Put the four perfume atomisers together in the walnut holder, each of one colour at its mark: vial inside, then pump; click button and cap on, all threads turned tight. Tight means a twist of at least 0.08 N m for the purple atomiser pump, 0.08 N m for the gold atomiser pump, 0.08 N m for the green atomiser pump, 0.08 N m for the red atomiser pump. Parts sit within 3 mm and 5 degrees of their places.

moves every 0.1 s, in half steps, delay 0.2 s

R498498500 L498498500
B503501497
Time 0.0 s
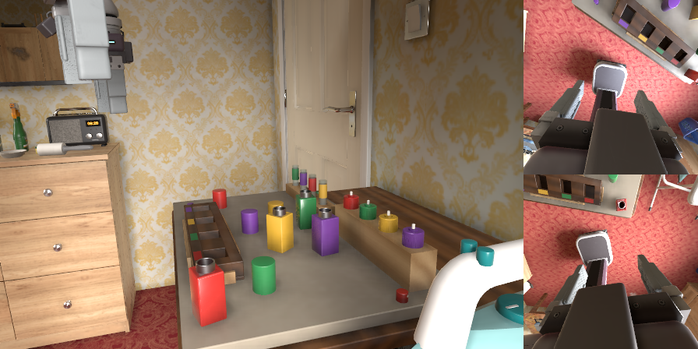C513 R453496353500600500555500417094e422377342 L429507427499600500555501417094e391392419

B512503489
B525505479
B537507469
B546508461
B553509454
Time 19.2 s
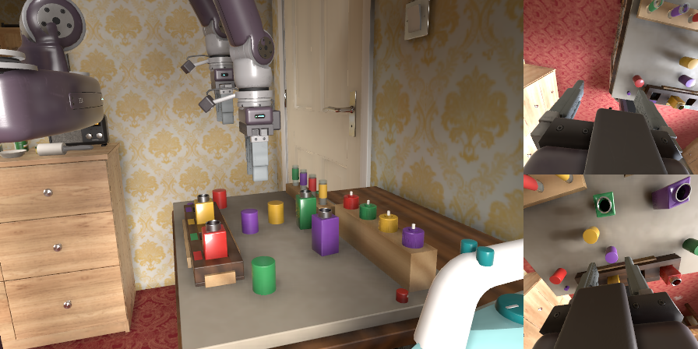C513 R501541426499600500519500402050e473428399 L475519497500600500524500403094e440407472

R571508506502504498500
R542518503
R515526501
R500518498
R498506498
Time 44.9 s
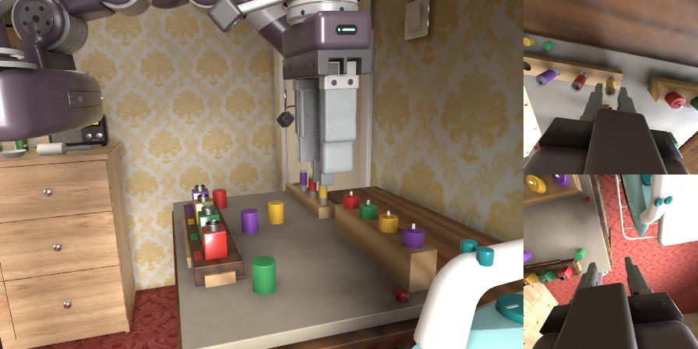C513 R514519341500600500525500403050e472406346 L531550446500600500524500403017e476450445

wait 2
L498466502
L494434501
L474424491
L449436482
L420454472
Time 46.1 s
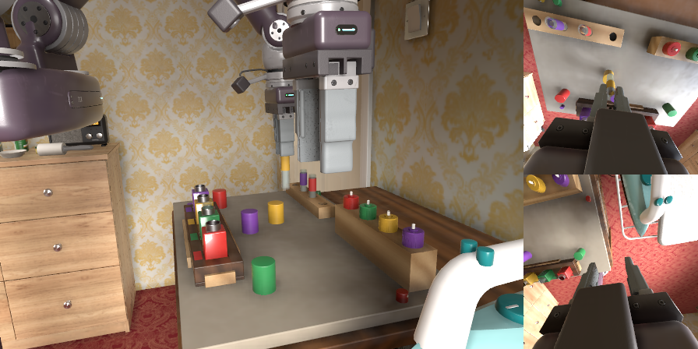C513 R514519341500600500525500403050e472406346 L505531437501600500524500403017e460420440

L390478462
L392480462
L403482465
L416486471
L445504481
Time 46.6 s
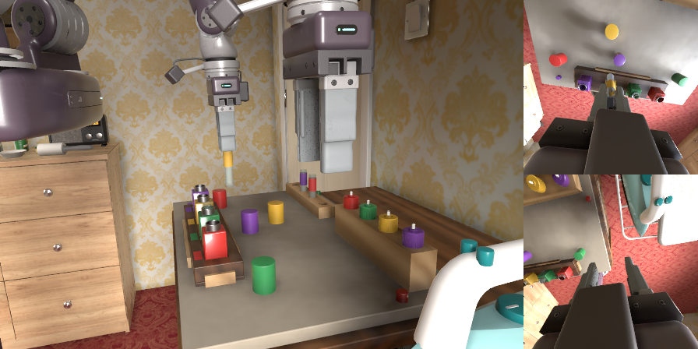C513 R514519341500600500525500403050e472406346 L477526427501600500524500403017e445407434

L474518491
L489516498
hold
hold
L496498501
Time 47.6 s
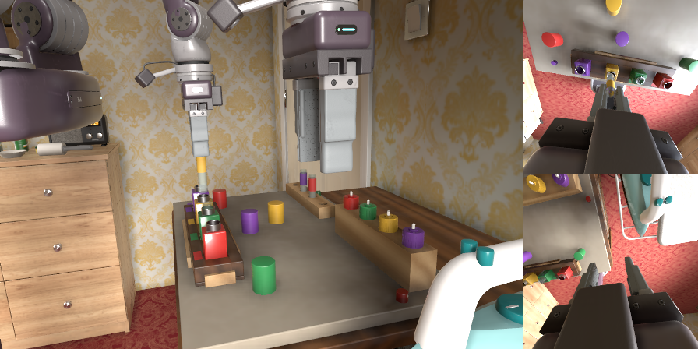C513 R514519341500600500525500403050e472406346 L470529424500600500524500403017e444407431

L498528500
L496542501
L498556500
L498554500
L498546500
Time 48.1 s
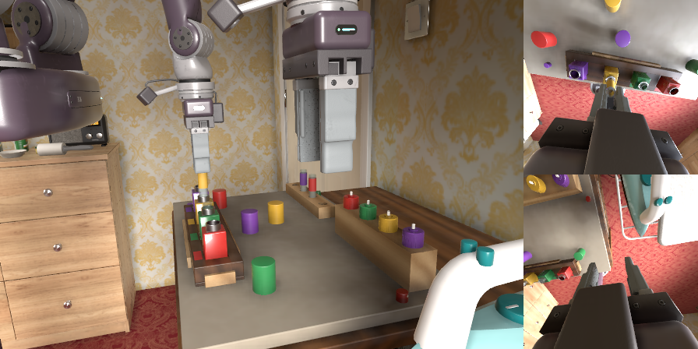C513 R514519341500600500525500403050e472406346 L470537423499600500524500403017e448413430

L496532501
L496522503
hold
L498502500
hold
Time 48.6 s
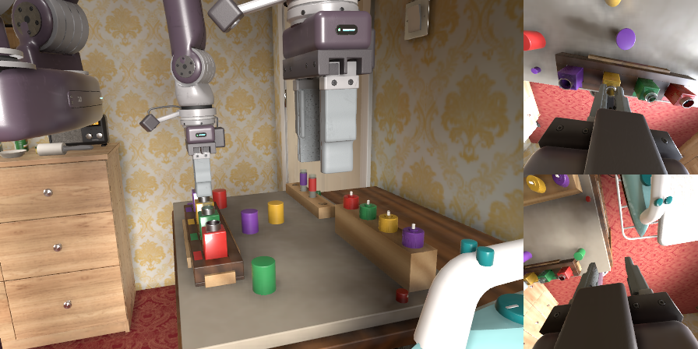C513 R514519341500600500525500403050e472406346 L470547424500600500524500403017e455422428

hold
L498502500500498500515
hold
hold
hold
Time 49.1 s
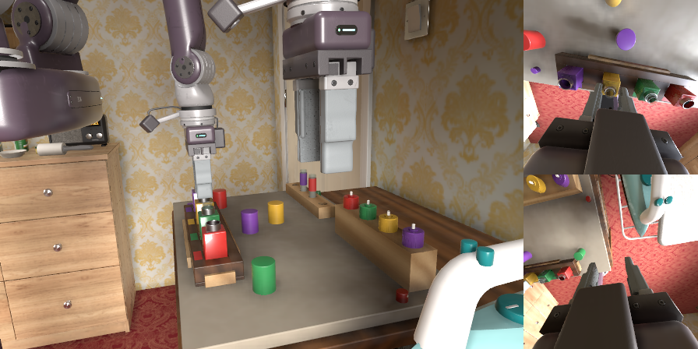C513 R514519341500600500525500403050e472406346 L470548423500600500525500403032e455422428

L498480502
L501452506
L517444521
L542462546
L565482566
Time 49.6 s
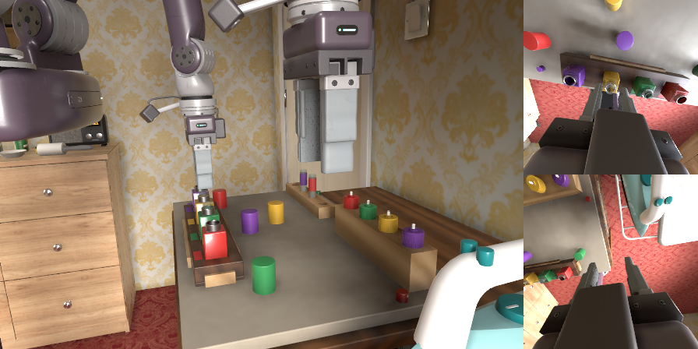C513 R514519341500600500525500403050e472406346 L472540425500600500525500403032e451416430

L573496575
L573502576
L571502577
L571502575
L573502575
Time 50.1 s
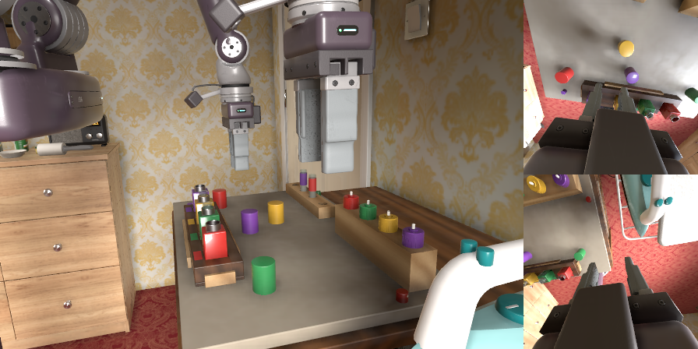C513 R514519342500600500525500403050e472406346 L489538441499600499525499403032e457418441

L573502575
L573502575502502498500
L573502575
L573502575
L566504570
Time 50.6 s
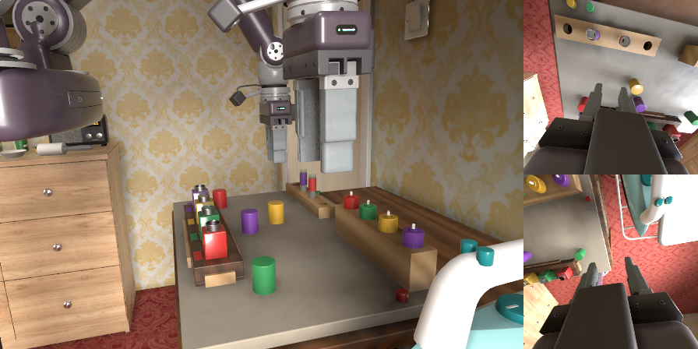C513 R514519341500600500525500403050e472406346 L511539463499600499524499403032e466429455

L556506560
L539514541
L519524521
L503524505
L498512500
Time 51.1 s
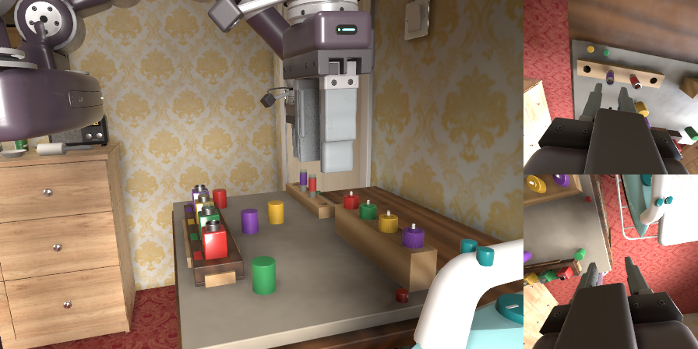C513 R514519342500600500525500403050e472406346 L523542475499600499524499403032e471440462

hold
hold
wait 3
L498498498
hold
hold
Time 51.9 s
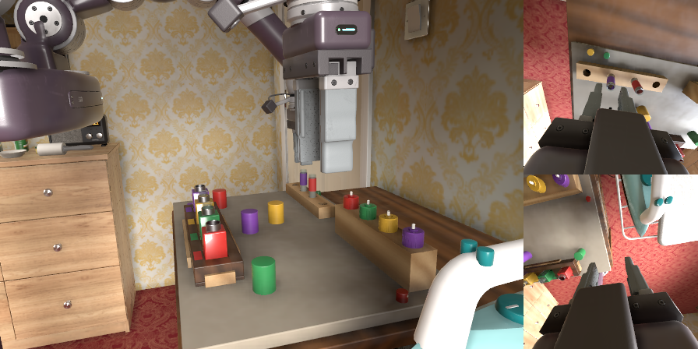C513 R514519342500600500525500403050e472406346 L524544476500600500524500403032e471443462

hold
L498512500
L498526500
L498526498
L498518498
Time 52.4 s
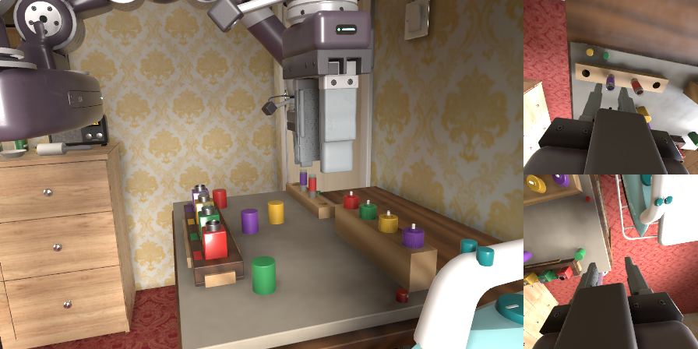C513 R514519341500600500525500403050e472406346 L524547475500600500524500403032e472445462

L498508500
L498502500
hold
L498498500500500500468
hold
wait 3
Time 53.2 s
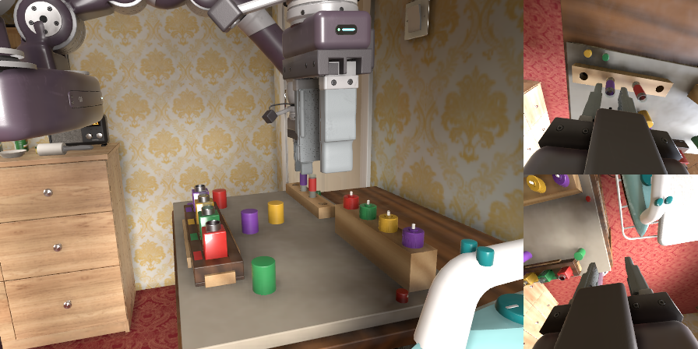C513 R514519342500600500525500403050e472406346 L524550475500600500524500403032e473447462

hold
hold
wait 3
L498468500
L496440499
L482430492
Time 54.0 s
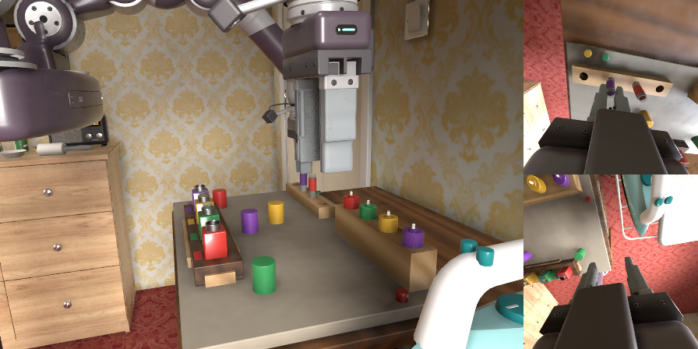C513 R514519342500600500525500403050e472406346 L524549475500600500524500403017e472445462

L463436481
L440452468
L420470458
L410480452500500502500
L408482450
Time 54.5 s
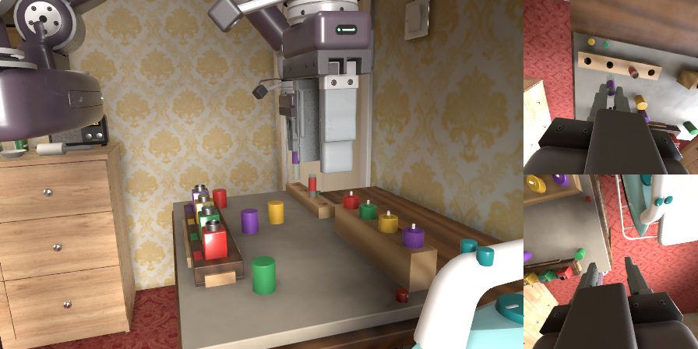C513 R514519342500600500525500403050e472406346 L517535472501600500524500403017e466431460

L408482450
L408482450
L408482450
L408482450
L408482452
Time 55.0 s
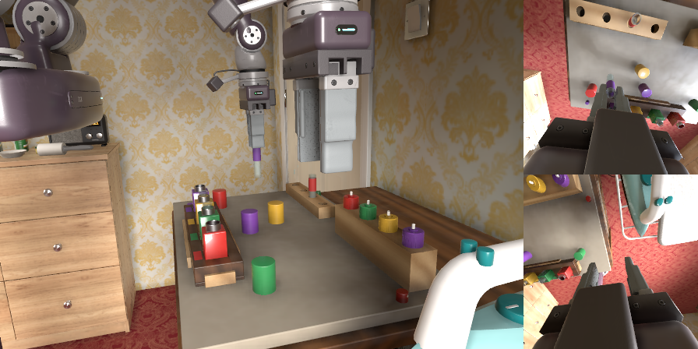C513 R514519341500600500525500403050e472406346 L493530458501600501524501403017e454415452

Re498500500 L410482453e460462474
L420484458
L435490465498498502500
L459506478
L482520492
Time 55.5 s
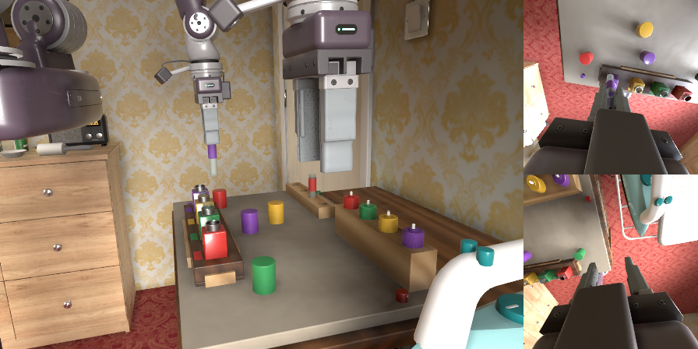C513 R514519341500600500525500403050e472406346 L470526446501600501524501403017e442404445

L494518499
hold
hold
hold
hold
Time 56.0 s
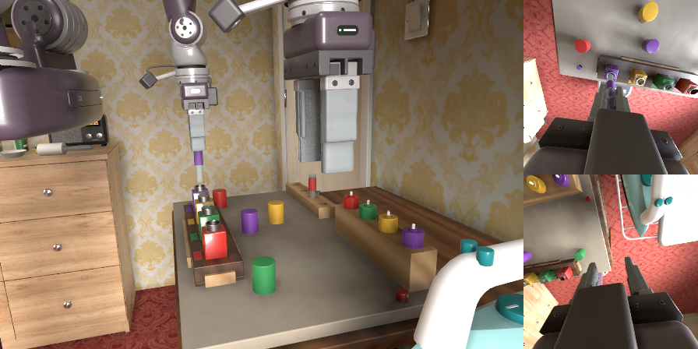C513 R514519342500600500525500403050e472406346 L465528443499600500525500403017e442405443

hold
L500506498
L499516496
L499522496
L498528498
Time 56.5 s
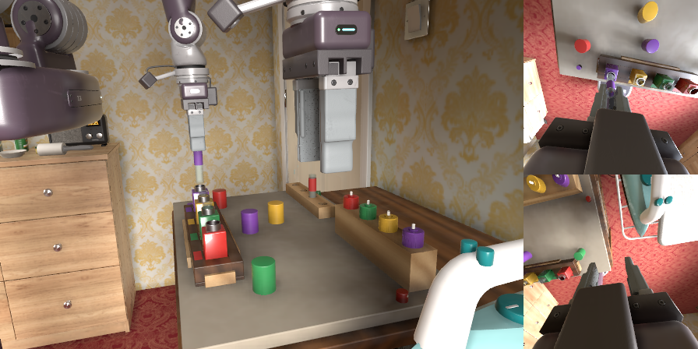C513 R514519341500600500525500403050e472406346 L465529443499600500525500403017e444407443

L496544501
L498554502
L498552500
L498544500
Re502500500 L496532501e510532500
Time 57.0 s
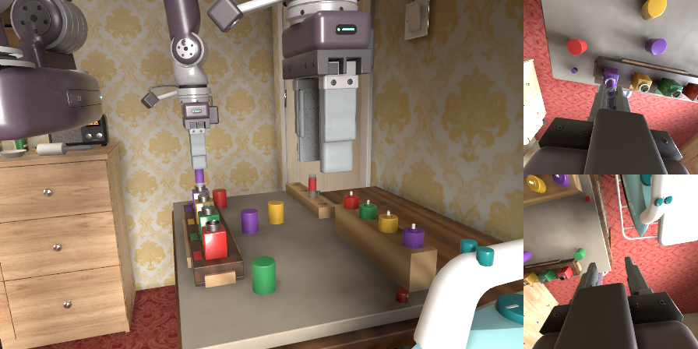C513 R514519341500600500525500403050e472406346 L465541443499600500525500403017e452416443

L496520501e504520501
L498510500e502510500
Le502502500
hold
hold
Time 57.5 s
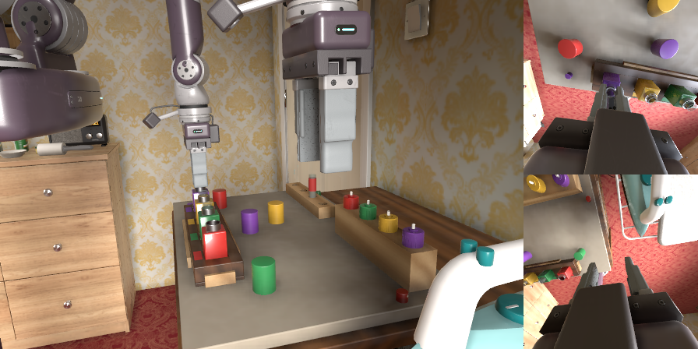C513 R514519341500600500525500403050e472406346 L465547443499600500525500403017e454421443

L498500500500500498515
hold
hold
hold
L498494500
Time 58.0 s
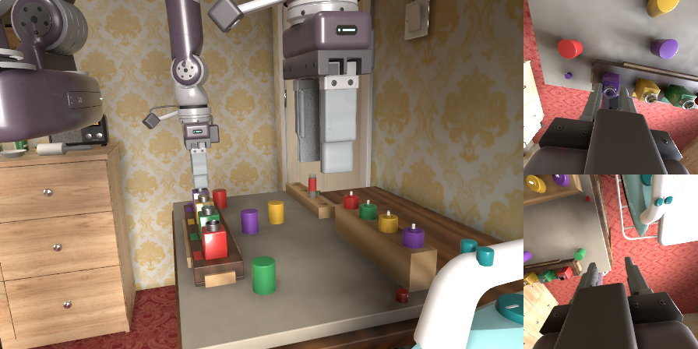C513 R514519341500600500525500403050e472406346 L465548443500600500525500403032e454421443

Re498500500 L502468502e504470501
Re498502500 L511442506e503446504
L542452514
L575476525
L594492531
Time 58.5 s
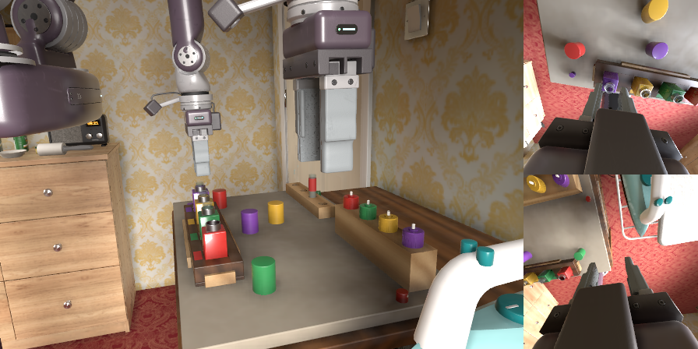C513 R514519341500600500525500403050e472406346 L467540443500600500525500403032e454415443

L599498532
L598500530500502500500
L598500530
L596502531
L596502531
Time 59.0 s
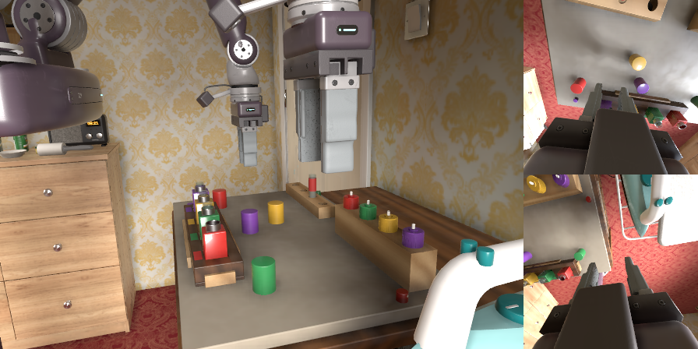C513 R514519342500600500525500403050e472406346 L494539451499600499524500403032e460419448

L598502530
L596502529
L583504527
L568508522
L539518512
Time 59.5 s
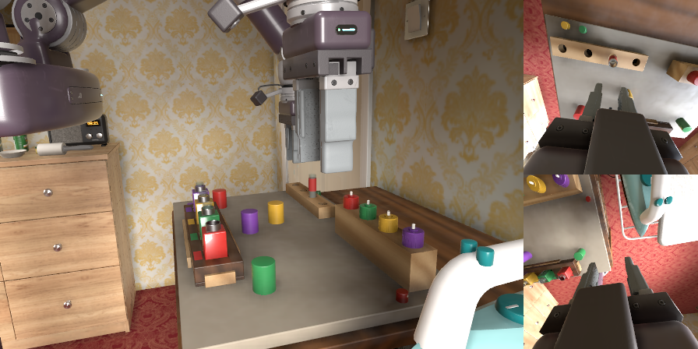C513 R514519341500600500525500403050e472406346 L522540459499600500524500403032e472435453

L513526503
L500520500
hold
hold
hold
